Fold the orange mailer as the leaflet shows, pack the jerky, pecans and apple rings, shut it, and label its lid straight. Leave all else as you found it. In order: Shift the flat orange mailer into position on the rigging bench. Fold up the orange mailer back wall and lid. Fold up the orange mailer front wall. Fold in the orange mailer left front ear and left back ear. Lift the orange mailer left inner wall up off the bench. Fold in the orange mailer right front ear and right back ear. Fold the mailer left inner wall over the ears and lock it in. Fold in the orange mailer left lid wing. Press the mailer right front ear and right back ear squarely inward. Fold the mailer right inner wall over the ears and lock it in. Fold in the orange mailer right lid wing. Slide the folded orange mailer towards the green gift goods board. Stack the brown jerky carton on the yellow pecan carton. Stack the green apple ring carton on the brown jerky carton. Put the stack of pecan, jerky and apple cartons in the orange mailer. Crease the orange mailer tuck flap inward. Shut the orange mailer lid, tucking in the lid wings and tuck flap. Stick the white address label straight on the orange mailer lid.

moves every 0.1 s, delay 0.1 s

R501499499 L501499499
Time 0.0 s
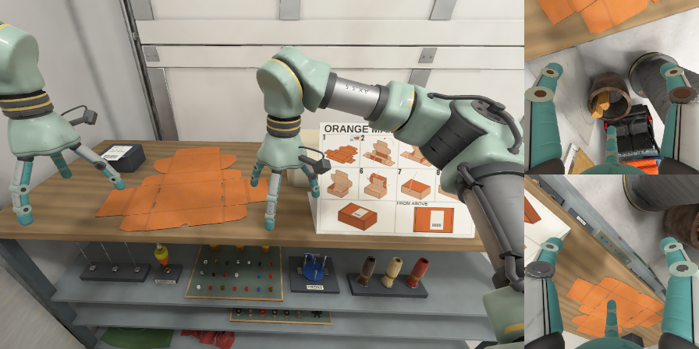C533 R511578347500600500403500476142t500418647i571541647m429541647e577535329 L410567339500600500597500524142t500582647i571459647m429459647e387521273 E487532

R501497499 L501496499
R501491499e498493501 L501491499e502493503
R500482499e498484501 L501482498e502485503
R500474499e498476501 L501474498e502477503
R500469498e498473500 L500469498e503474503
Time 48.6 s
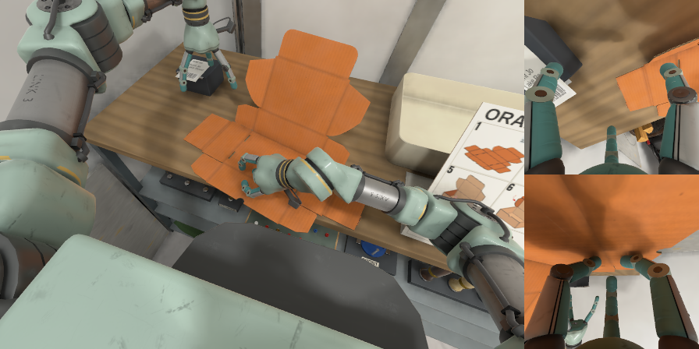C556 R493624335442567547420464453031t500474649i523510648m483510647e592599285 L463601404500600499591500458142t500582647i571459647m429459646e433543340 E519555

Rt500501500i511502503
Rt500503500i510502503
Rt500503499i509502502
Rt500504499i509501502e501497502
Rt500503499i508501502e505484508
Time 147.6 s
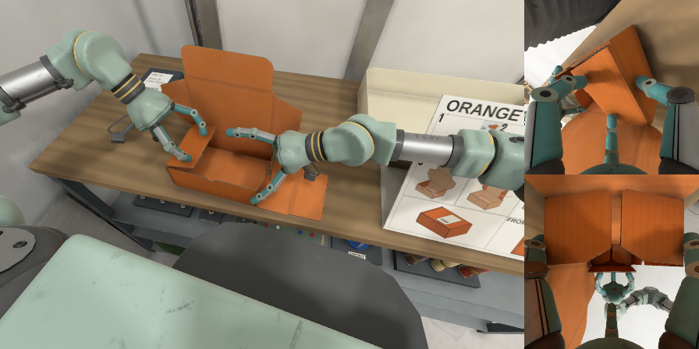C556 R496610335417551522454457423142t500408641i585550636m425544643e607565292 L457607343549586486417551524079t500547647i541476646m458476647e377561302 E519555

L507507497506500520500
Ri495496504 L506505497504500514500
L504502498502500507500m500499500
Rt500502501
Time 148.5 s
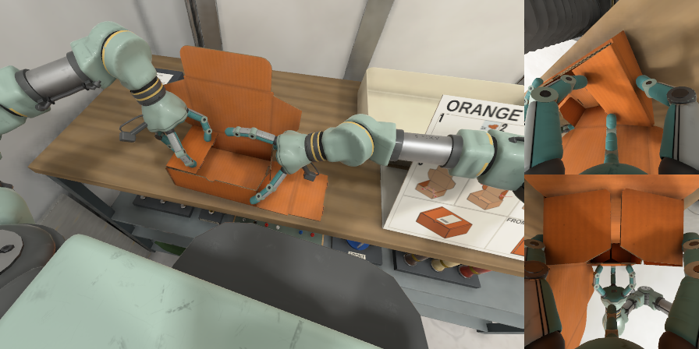C556 R496610335416551522454457423142t500408640i585550637m423545642e607566292 L458610343528596492408529526078t500548647i541476647m460476646e383563310 E519555

Rm499500500 L504502505501501503500t500466490i463521484m537522484
L505502505t500475493i479512491m521513491
L506500503501501501500t500478495i493505499m507505499
L505499500t500488498i510495507m490495507
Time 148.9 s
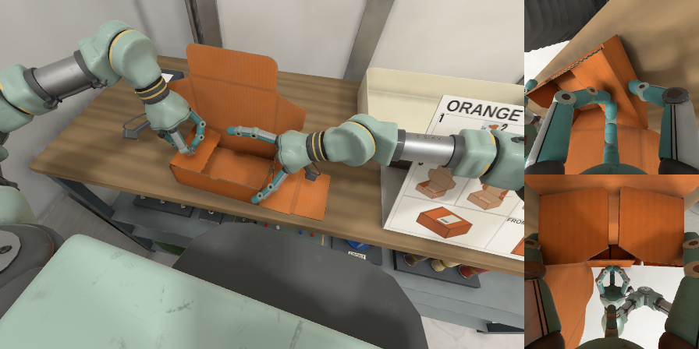C556 R497610336417551523453457423142t500404638i585549637m422545642e607565292 L458611345525597493407526527020t500535645i508494636m492494636e385563312 E519555

L504499498t500492499i514493508m486493508
Lt500494498i515492507m485492507
Lt500491498i509496504m491496504
Lt500480494i493505497m507505497
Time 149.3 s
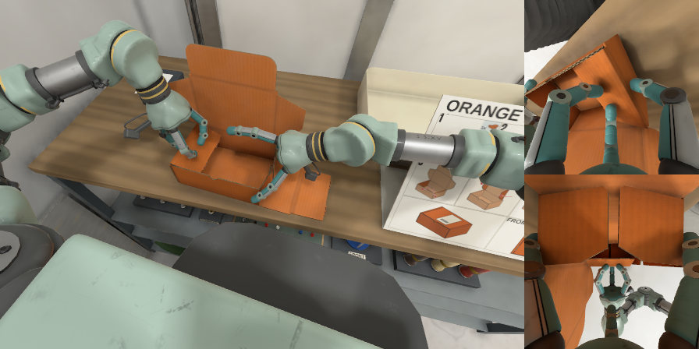C556 R496610336417551523452457423142t500404638i585549637m422545642e607565292 L459611345525597493407526527041t500538647i520487643m480487643e385563312 E519555

Lt500472489i481512489m519512489
Lt500475491i484510492m515510492
L504501499t500482494i497503498m503503498
L504503499t500496499i515493507m485492508
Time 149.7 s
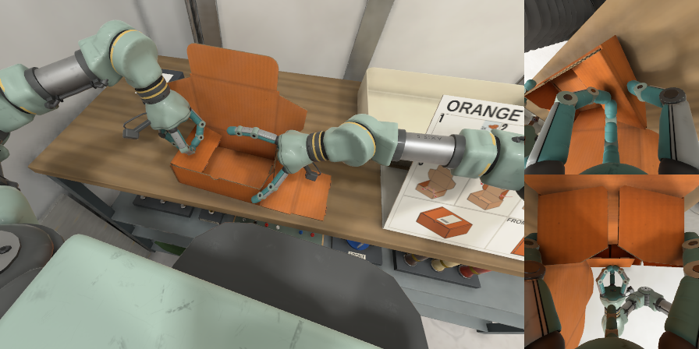C556 R497610336417551523452457423142t500404638i585549637m422545642e607565292 L458611345524597493407525527018t500533645i507494637m493495636e385563312 E519555

L503505499t500504501i525487510m475486510
L502506499t500505501i525487509m474486509
L500507500t500504501i521489505m478489505
L499507501i515493502m484493502
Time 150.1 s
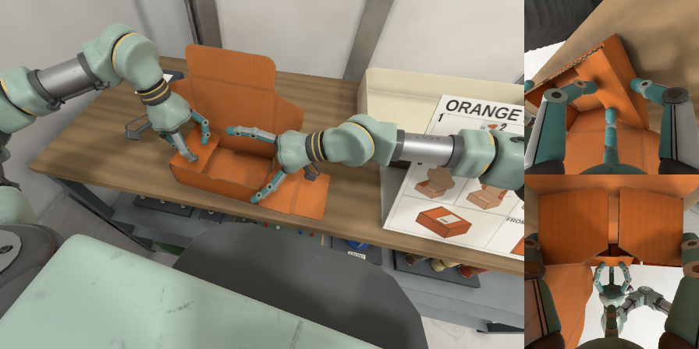C556 R496610336417551523453457423142t500404638i584549638m422545642e607565292 L458612346525597493407526527057t500540647i530482646m470482646e385564312 E519555

hold
Li503500500m497500500
Lt500489497i484510496m515510496
Lt500477493i469518489m531518490
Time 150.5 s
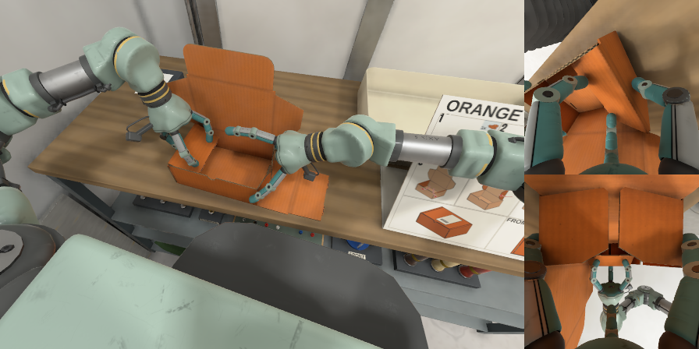C556 R496610336417550523453457423142t500405639i584550638m422545642e607566292 L458614346525597493407526527073t500541647i540477647m460477647e385564312 E519555

Lt500467487i459524479m541524480
Lt500474491i476514489m524514489
Lt500479494i493505499m508506498
L504500498t500484496i503500505m498500504
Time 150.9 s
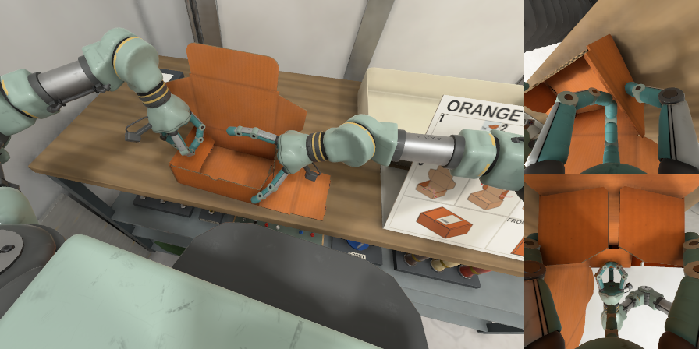C556 R497610336417551523453457423142t500404638i585549637m422545642e607565292 L457614346524597493407525527013t500529644i506496634m493496635e385564311 E519555

L504502499t500492499i510495507m491495507
L503504499t500500499i518490508m483491508
L502504500t500513502i511494507m489494507
L500504501t500522502i490506497m510506497
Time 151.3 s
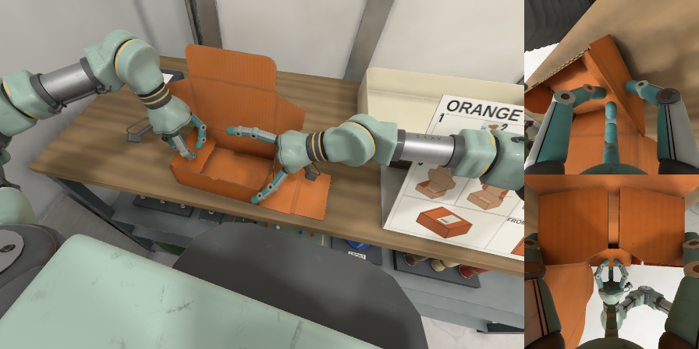C556 R496610336417551523453457423142t500404638i585549637m422545642e607565292 L457615347525597493407526527032t500532646i518489643m483489643e385564311 E519555

L499505501t500505500i472517484m527517484
L498504501t500505500i512494502m488494502
Lt500486499i525487507m475487507
Lt500489499i523486507m477486507
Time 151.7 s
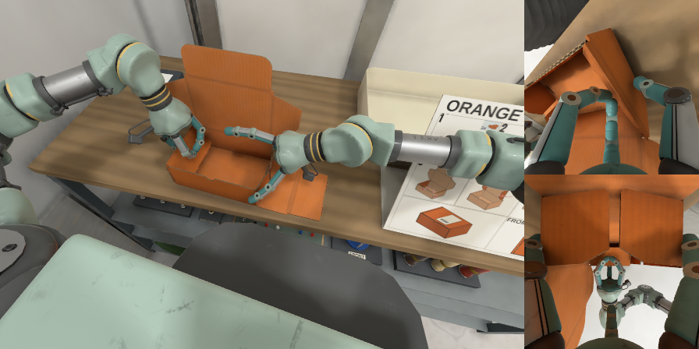C556 R495610335416550522454457423142t500406639i584550637m422545642e606566292 L457617347525597493407526527033t500545648i513493642m487492642e385565311 E519555

Li514492503m486492503
Lt500494499i508496501m492496501
hold
Lt500494498i502500500m498500500
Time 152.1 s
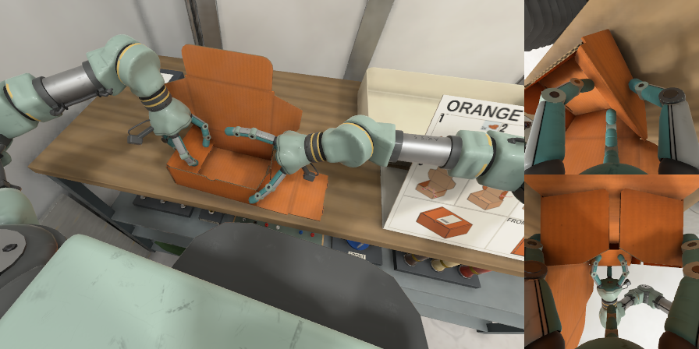C556 R495610335416550522454457423142t500406639i584550637m422545642e607566292 L457617347525597493407526527059t500536648i533481647m467480647e385565311 E519555

Lt500494498m500501500
L500500499t500493498i499502500m501502500
L499502500i498502499m502503499
L499503501t500493498i497503499m503503499
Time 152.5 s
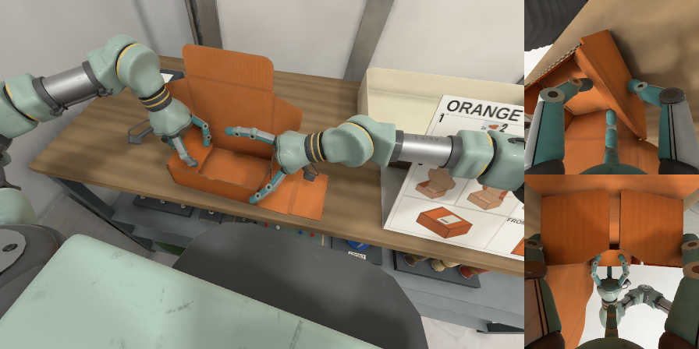C556 R496610335416550522454457423142t500406639i584550637m422545642e607566292 L457618347525597493407526527059t500535647i534480647m466480647e385565311 E519555

L499503501i496503499m504504499
L498504501i496503500m504504500
L498505502i496503500m504504500
Lt500497500m504503500
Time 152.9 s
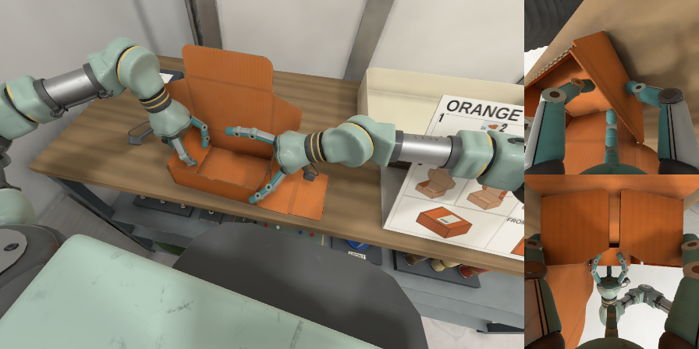C556 R495610335416550522454457423142t500406639i584550637m422545642e607566292 L456619348525597493407526528051t500530645i530483647m469482647e385566311 E519555

Lt500499500i497502499m503503499
L500500499
Lt500501501
Lt500502501
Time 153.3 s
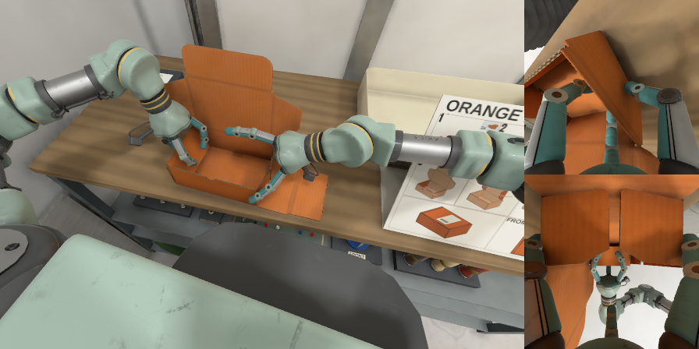C556 R495610335416550522454457423142t500406639i584550637m422545642e607566292 L456620349525597493407526528046t500530645i528484646m472484646e385566311 E519555

hold
Lt500502501m501501500
L499500499i500501500
L498502501
L497503502t500501500i500500501
R500499498500500500500 L497504502
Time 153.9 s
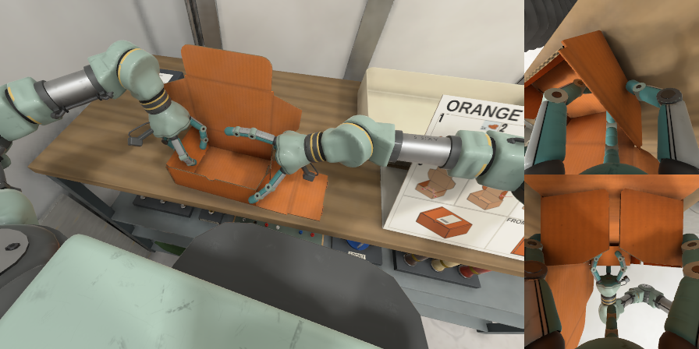C556 R495610335416550522454457423142t500406639i584550637m422545642e607566292 L455620349525597493407526527048t500533647i528484646m473484646e384566310 E519555

L497504502i500500501m499501501
L497504502i500501500
L498503501m498502501
Lm497503500
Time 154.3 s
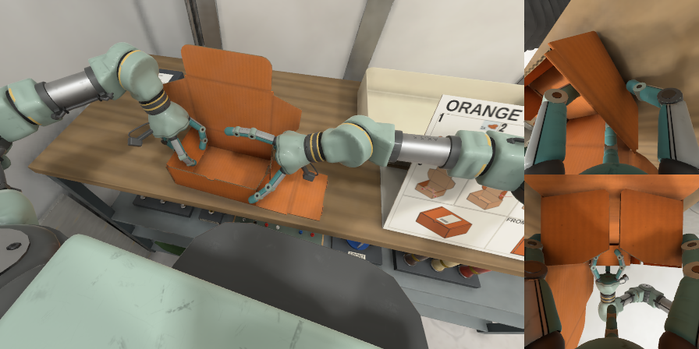C556 R495610336416550522454457423142t500406639i584550638m422545642e606566292 L454622350525596493408526528050t500533647i529482647m474482647e384566310 E519555

Li500503499
L499501500m496504500
Li500504500
Li500504500
Li500504500
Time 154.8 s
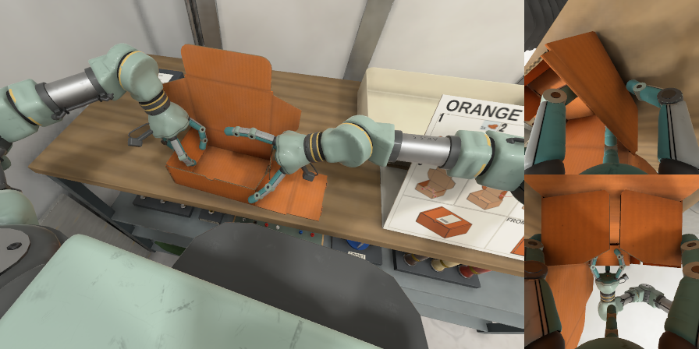C556 R495610336416550522454457423142t500407640i583550638m422545642e606566292 L454622350525596493408526528050t500533647i528482646m472482646e384566310 E519555

Lt500494499i501502500m502505500
Li501501500m503504500
L499501500500500501500t500494500m503504500
Lt500496500i501501500m504504500
